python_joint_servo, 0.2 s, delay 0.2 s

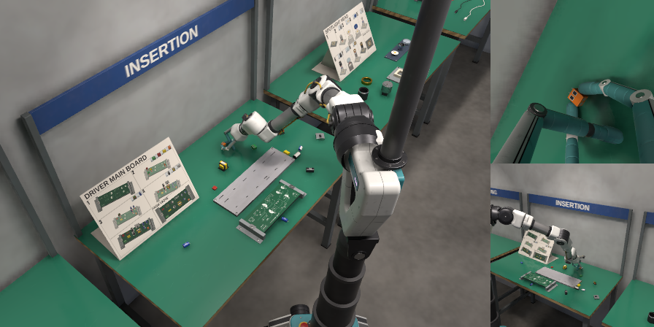R joints -7 70 -41 67 4 -17 -78, 424 -792 18, 48 -42 -77, -58 50 -64, 44, tips 0 53 154, 14 8 201, -14 8 201. Torso joints 524. Base. Camera 365 817 1513, -2 -70 -71, -100 3 0
arm.servo_j([-0.117, 1.224, -0.708, 1.177, 0.074, -0.298, -1.362])
arm.gripper.move(0.044)
arm.move_thumb(0.000, 0.053, 0.154)
arm.move_index(0.014, 0.008, 0.201)
arm.move_middle(-0.014, 0.008, 0.201)
torso.move(0.524)
base.move(0.000, 0.000, 0.000)

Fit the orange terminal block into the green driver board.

arm.gripper.move(0.026)
arm.move_index(0.004, 0.003, 0.199)
arm.move_middle(-0.004, 0.003, 0.199)
